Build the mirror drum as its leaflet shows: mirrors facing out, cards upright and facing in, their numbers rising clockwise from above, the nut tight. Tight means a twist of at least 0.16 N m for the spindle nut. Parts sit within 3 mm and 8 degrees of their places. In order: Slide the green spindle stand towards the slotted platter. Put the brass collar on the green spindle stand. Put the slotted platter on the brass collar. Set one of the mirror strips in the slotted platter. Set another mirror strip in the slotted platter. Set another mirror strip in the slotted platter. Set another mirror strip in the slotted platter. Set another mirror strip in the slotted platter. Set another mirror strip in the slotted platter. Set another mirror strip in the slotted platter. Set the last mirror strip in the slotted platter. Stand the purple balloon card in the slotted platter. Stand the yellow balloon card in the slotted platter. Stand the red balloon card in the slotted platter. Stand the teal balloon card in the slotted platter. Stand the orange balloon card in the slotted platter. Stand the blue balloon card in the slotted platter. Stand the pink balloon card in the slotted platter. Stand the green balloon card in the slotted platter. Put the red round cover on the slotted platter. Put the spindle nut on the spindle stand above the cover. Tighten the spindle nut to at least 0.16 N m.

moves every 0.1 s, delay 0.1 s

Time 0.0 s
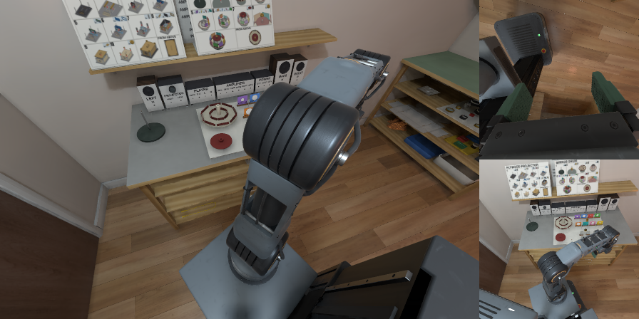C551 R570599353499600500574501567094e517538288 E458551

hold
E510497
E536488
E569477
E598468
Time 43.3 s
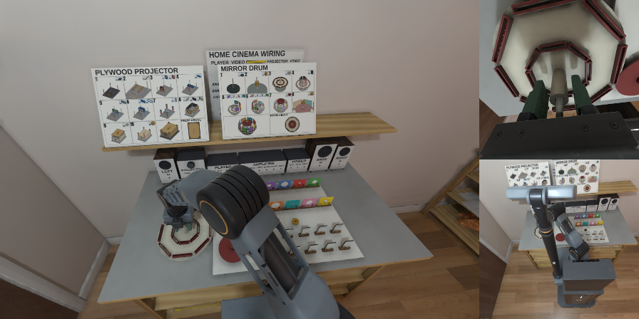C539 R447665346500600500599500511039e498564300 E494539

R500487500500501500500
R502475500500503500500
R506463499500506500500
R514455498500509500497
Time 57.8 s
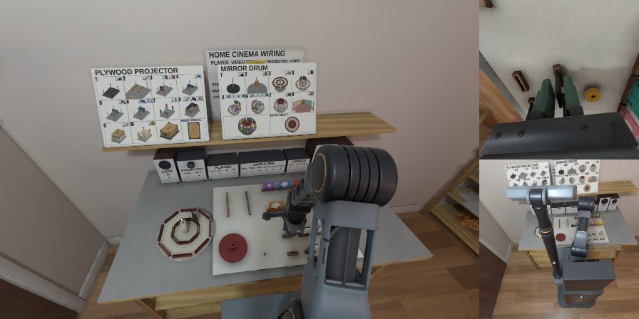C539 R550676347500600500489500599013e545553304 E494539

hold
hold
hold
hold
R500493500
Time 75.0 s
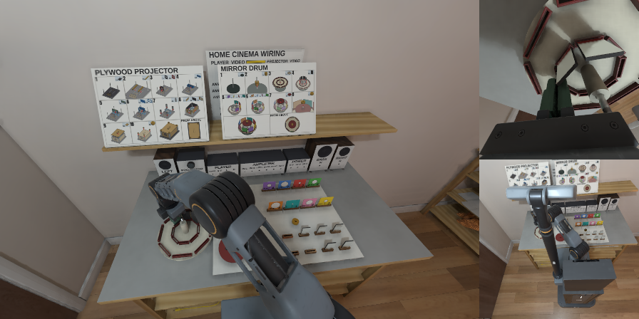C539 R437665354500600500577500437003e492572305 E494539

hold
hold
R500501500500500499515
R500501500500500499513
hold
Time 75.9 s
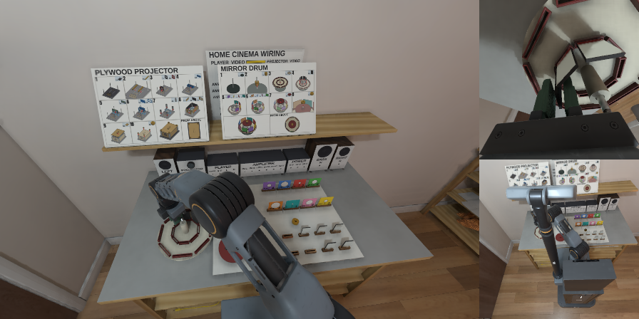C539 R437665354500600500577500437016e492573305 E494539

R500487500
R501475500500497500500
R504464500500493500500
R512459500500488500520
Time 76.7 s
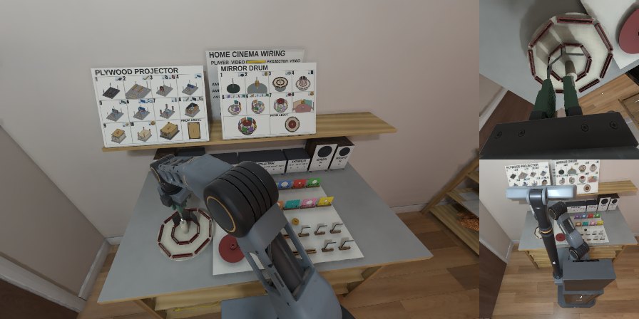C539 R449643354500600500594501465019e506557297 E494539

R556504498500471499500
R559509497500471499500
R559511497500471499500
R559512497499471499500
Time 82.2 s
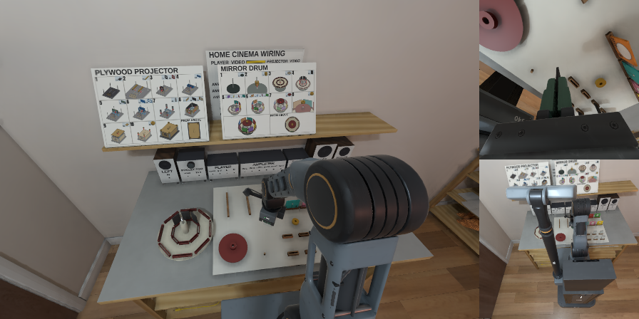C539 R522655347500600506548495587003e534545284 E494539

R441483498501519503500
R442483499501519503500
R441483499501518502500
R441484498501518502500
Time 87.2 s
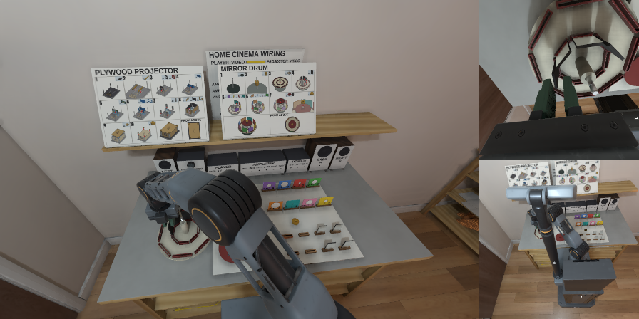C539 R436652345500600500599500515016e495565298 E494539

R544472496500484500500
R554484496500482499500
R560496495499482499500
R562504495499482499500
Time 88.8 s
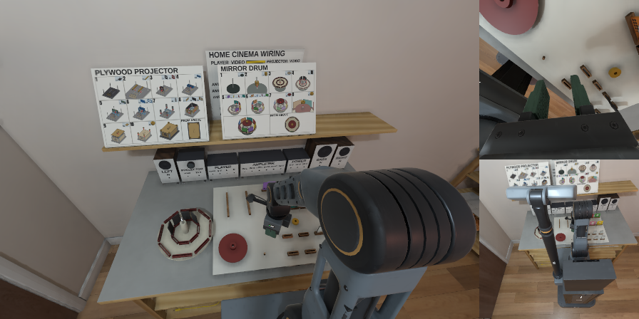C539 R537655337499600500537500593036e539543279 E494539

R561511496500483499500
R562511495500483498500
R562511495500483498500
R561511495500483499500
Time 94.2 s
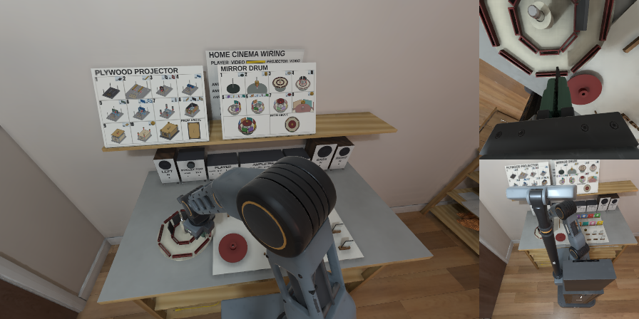C539 R460655336491599508555498583003e511551288 E494539

R449499501500507502500
R464505501500505502500
R479509501500503501500
R491506501
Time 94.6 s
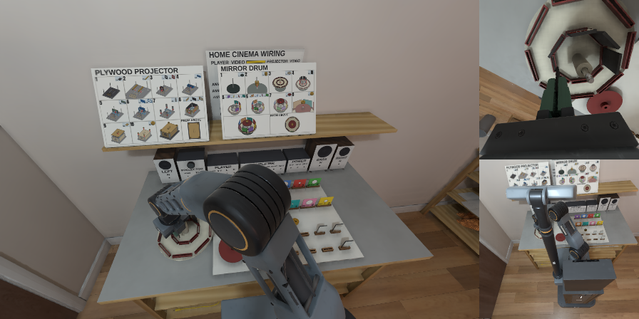C539 R442655336490599508562500578003e503556290 E494539

R497502501
hold
hold
R500507500
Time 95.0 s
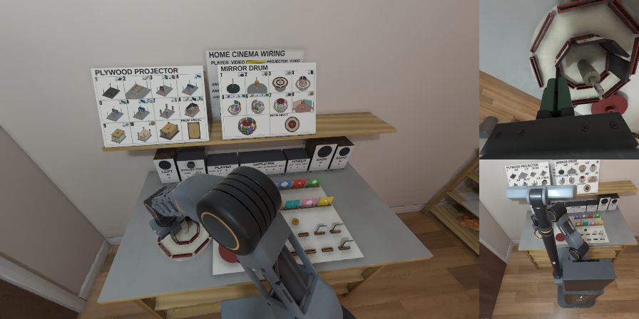C539 R440657336490599509563500578003e501557291 E494539

R500512500500501500500
R500511500
R500507500
R500505500
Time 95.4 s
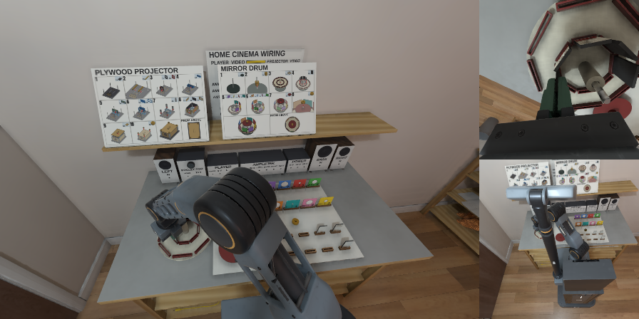C539 R440661336490599509564500577003e499559293 E494539

R500505500
R501503499
R501502499499500498500
R500502500496500496500
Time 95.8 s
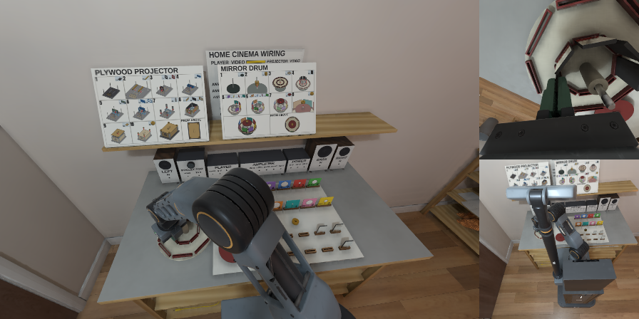C539 R440663336491599508564500577003e498560293 E494539

R498503502495500494500
R498504503495500494500
R498504502496500495500
R499503501497500497500
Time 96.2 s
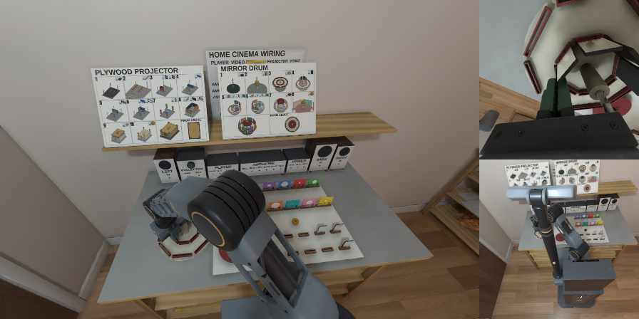C539 R439664337498600502564500577003e496563295 E494539

hold
hold
R500501500
R500501500500500500514
R500501500500500500513
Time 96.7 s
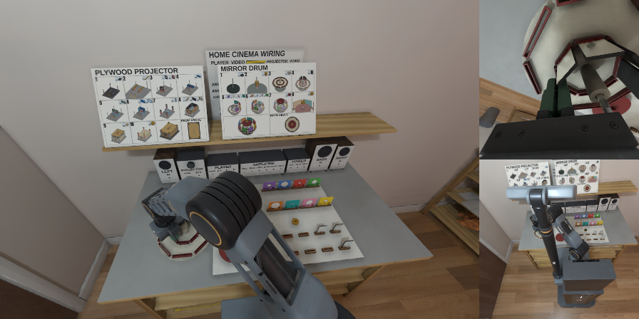C539 R439665337500600500564500577003e494564296 E494539

hold
hold
hold
hold
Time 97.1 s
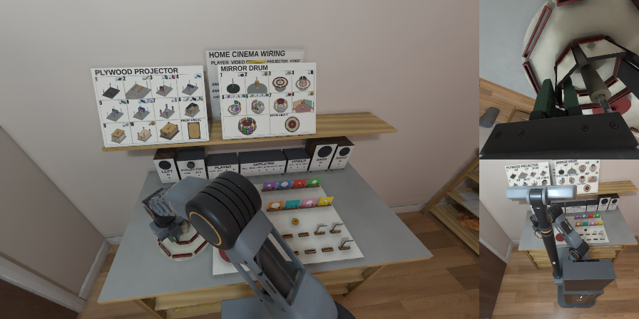C539 R439665337500600500564500577016e494564296 E494539

R500498500
R500491500
R501481500
R505467500500498500500
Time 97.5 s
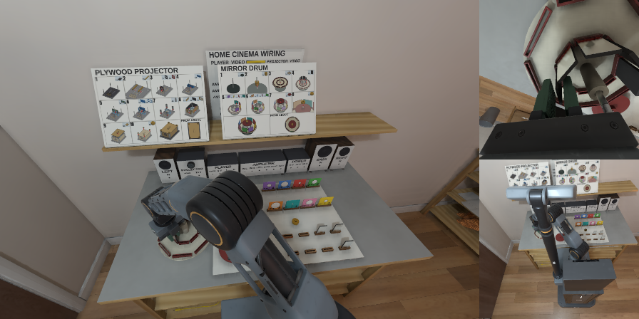C539 R439661337500600500564500577016e496563295 E494539

R511458501500496500520
R526460503500494500500
R541468504500492500500
R554481505500490499500
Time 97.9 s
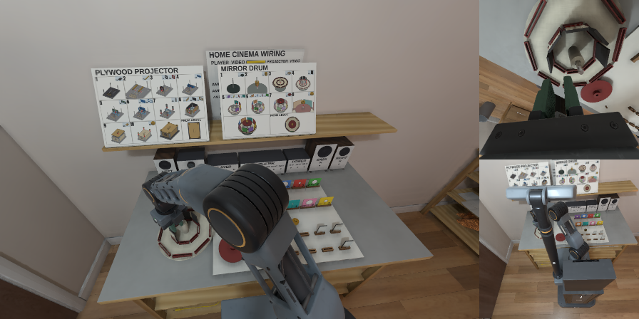C539 R450645338499600500557500582027e507553290 E494539

R560493505500490499500
R562503506500490499500
R563507506500490499500
R563510506500491499500
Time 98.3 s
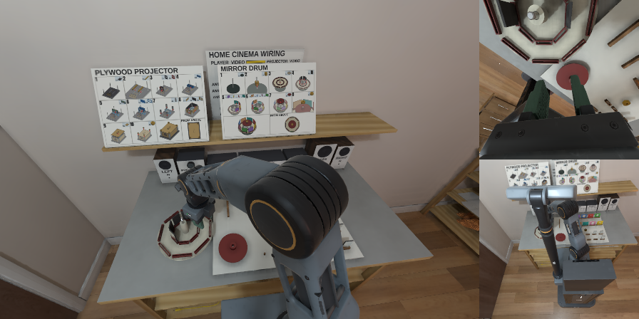C539 R476644340500600500544500590036e521547285 E494539

R563512506500491500500
R563512506500491500500
R564512506500491499500
R563512506500490499500
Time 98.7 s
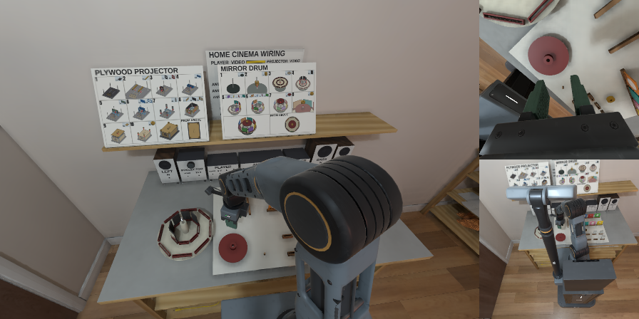C539 R499648342499600500533500594036e528545283 E494539

R563512506500490499500
R563511506501491499500
R563511506501491499500
R563512506500491498500
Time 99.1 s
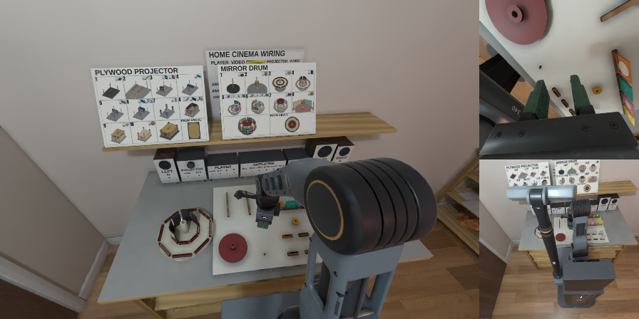C539 R526653345499600500520500598036e535544284 E494539

R563512507500491498500
R564512507500490499500
R564512506500490499500
R563512506500491499500
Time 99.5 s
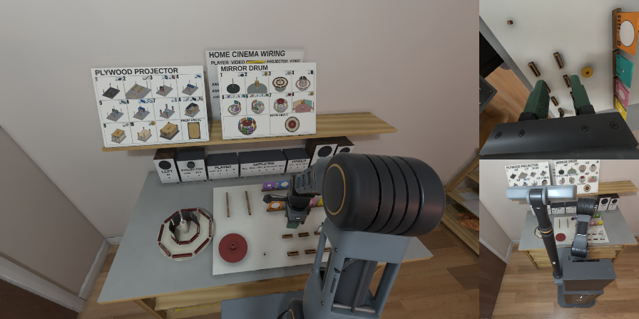C539 R556658348499600500504500600036e545546290 E494539

R562512506500491499500
R558513506500492499500
R550514505500493499500
R535514503500495499500
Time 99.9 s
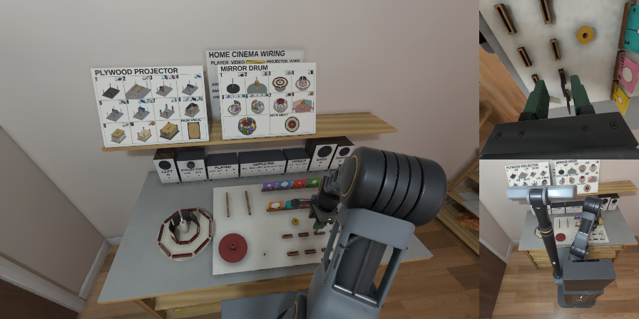C539 R580664350499600500492500600036e555551298 E494539

R520514502500497499500
R509509502
hold
hold
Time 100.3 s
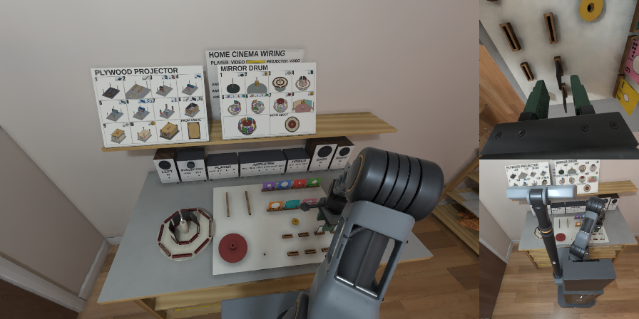C539 R585667350500600500489500599036e559554300 E494539

hold
R500509500500500500482
R500518499
R500522500
R500519500
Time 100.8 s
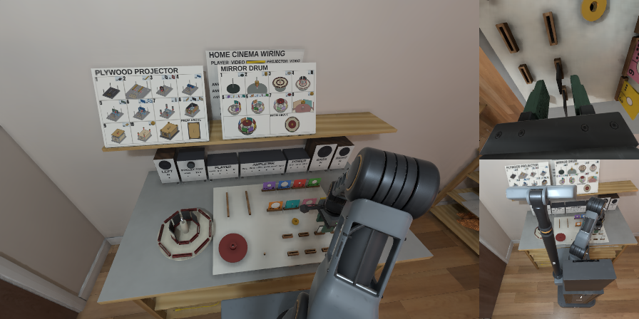C539 R585671350500600500490500599036e560555303 E494539

R500511500
hold
hold
R500500500500500500482
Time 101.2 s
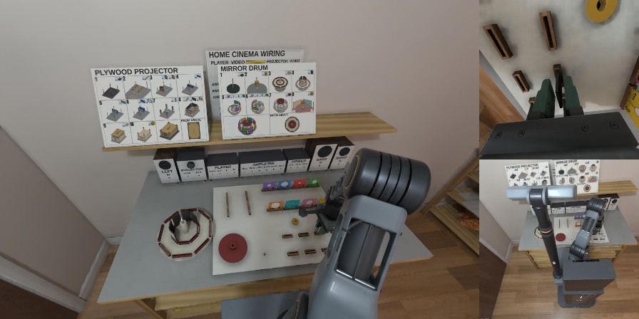C539 R585676350500600500490500599018e562558306 E494539

hold
hold
hold
hold
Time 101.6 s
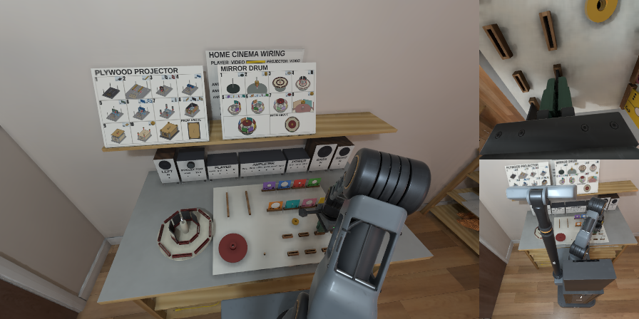C539 R585676350500600500490500599003e562558306 E494539

hold
R500493500
R499485500
R495481499
R488482498500500501500
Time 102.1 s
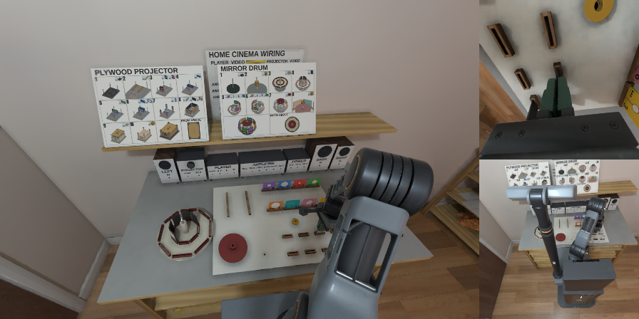C539 R585672350500600500490500599003e560555303 E494539

R472485497
R456489495500500502500
R445492493
R440493493500500502500
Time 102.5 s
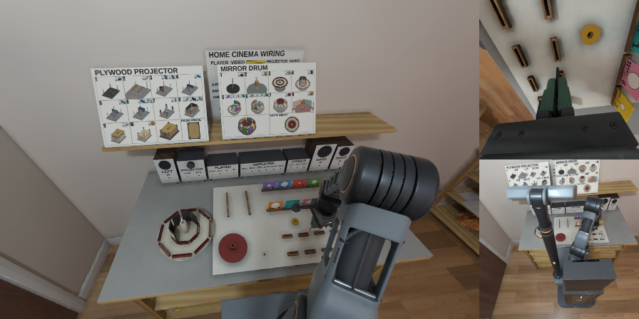C539 R571666349498600500490500599003e551550297 E494539

R436493493500500503500
R436493493
R437494492500500503500
R436494492
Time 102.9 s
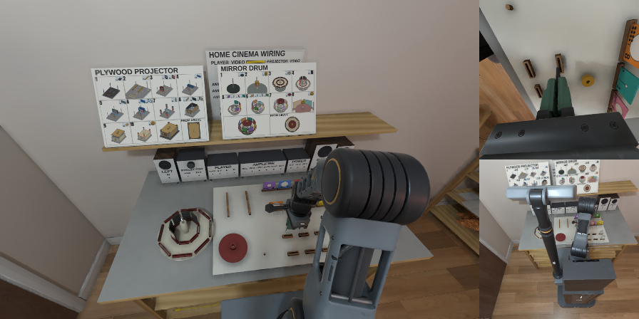C539 R544663345496600500490500599003e540547292 E494539

R436494493499500503500
R436493493499500503500
R436493493500500503500
R437493492500500503500
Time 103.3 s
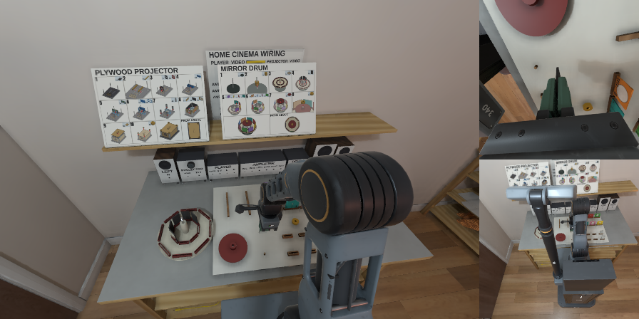C539 R520661342494600499490500599003e534546289 E494539

R436493493499500503500
R435493493499500503500
R436494493500501503500
R436493492500501503500
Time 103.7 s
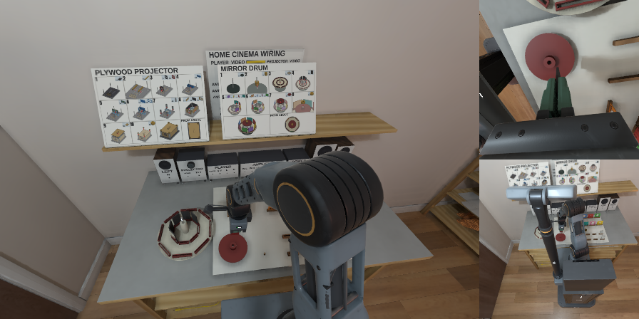C539 R490658339491600499490500599003e523547288 E494539

R436493493
R437494493500500503500
R441496493
R447498494499500502500
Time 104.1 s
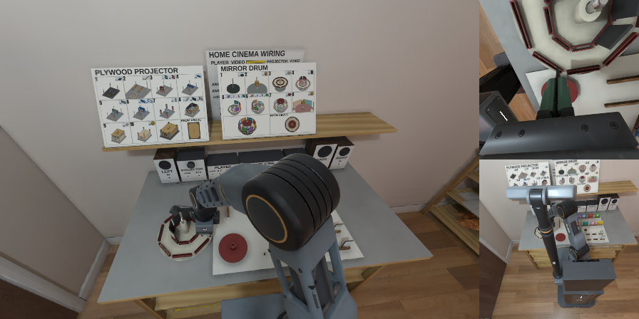C539 R464655336488599499491500600003e513551289 E494539

R462504496499500502500
R477509498
R490506500
R497502500
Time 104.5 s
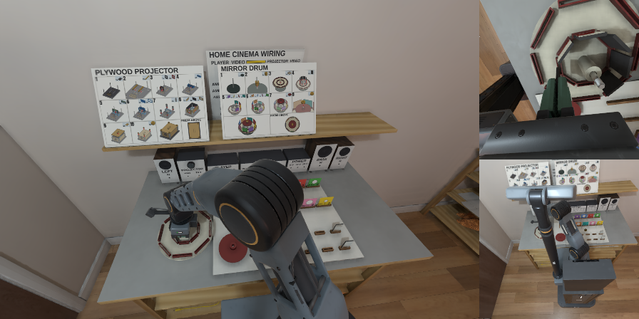C539 R450657334487599498491500600003e507554291 E494539

hold
hold
R500506501
R500511502
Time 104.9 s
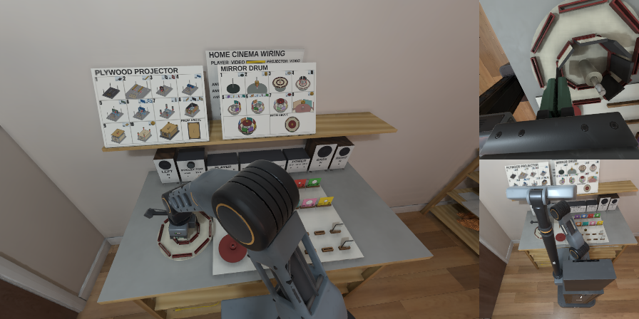C539 R449658334486599499491500600003e506555292 E494539

R500511501
R500507500
R500505500
R500504500
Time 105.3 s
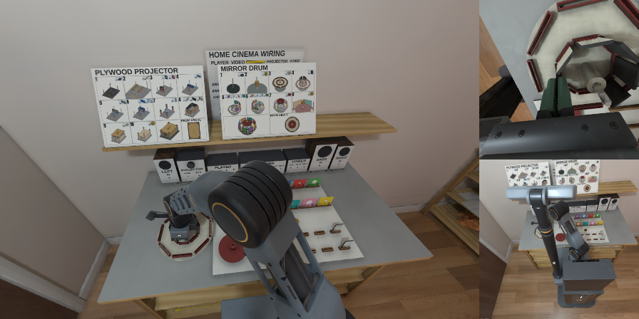C539 R449662334486599499491500600003e504556293 E494539

R501503500500500499500
R501502500501500497500
R499502500501500494500
R498503500501500492500
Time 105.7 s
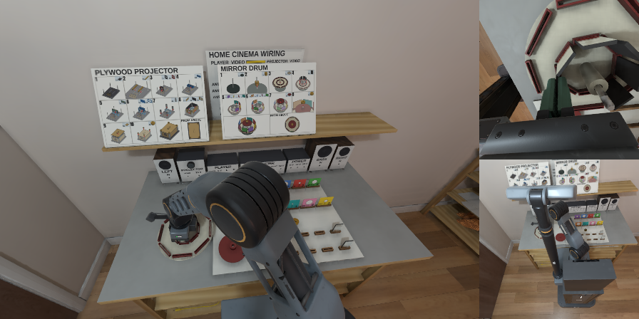C539 R449663334489599499491500600003e504557293 E494539

R497504500501500492500
R497504500501500494500
hold
R499502500500500499500
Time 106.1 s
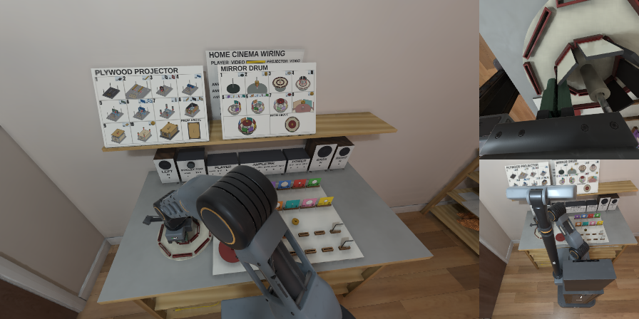C539 R448664334500600500491500600003e500559294 E494539

hold
hold
hold
hold
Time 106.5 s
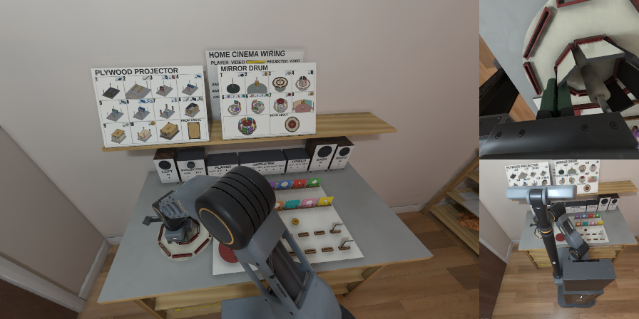C539 R448665334500600500491500600003e499560294 E494539

R500500500500500500514
R500500500500500500513
hold
hold
hold
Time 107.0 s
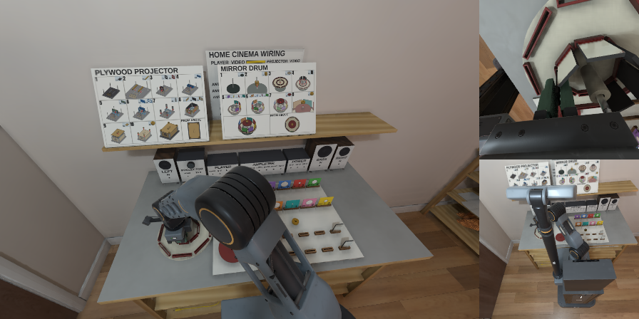C539 R448665334500600500491500600017e499560294 E494539

hold
R500496500
R500488500
R502482500
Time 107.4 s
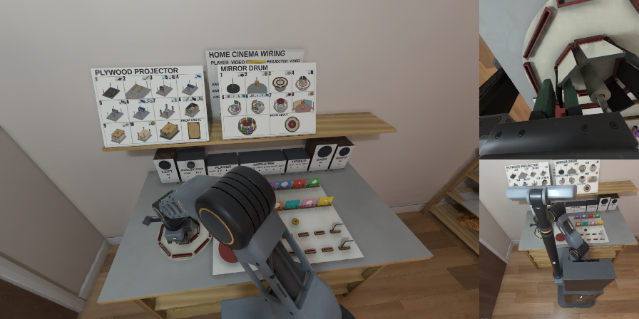C539 R448664334500600500491500600016e500560294 E494539

R505481500
R515486500500500500520
R530492500
R544497501
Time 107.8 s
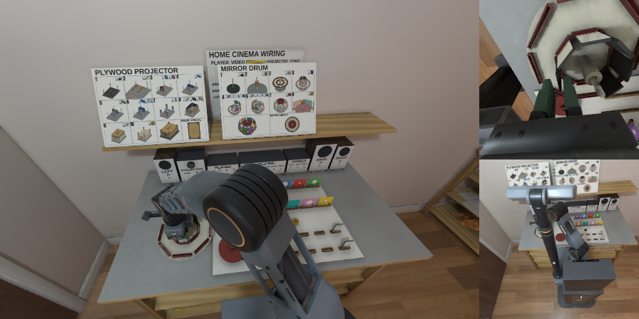C539 R453657334500600500491500600016e506554291 E494539

R554500501
R560503500
R562504500
R562503500
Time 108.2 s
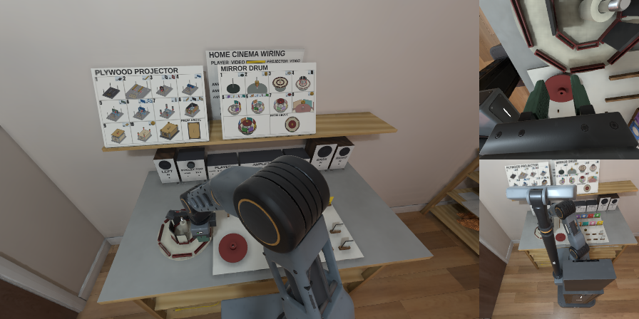C539 R476657334499600500491500600036e519548287 E494539

R561503501
R561503501
R563504501
R562504500500499499500
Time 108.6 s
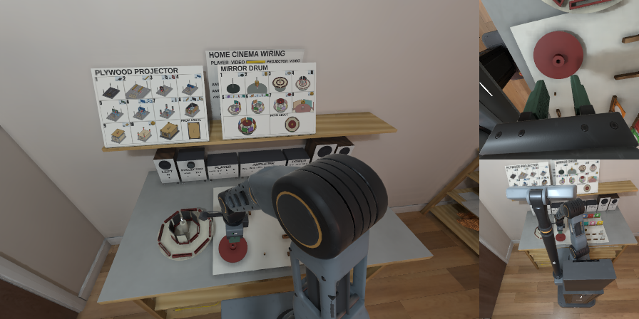C539 R499658335499600500491500600036e527545284 E494539

R562503500
R562503501
R562503501
R562503501
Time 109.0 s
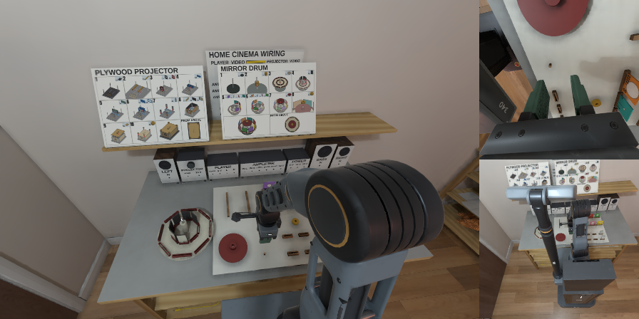C539 R529660334499600500490500599036e537544282 E494539

R562503501
R562504501
R563503501
R564503501500500498500
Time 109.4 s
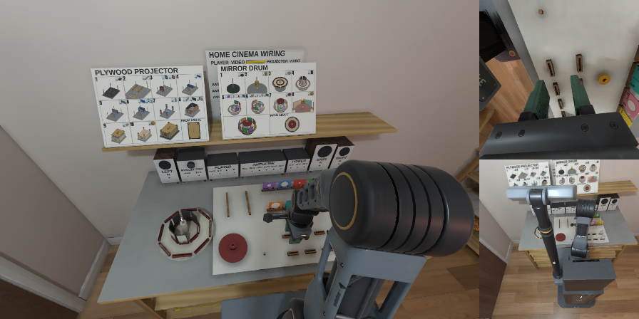C539 R555661335499600500490500599036e545544284 E494539

R563503501
R563503501
R563503501
R560504500499499499500
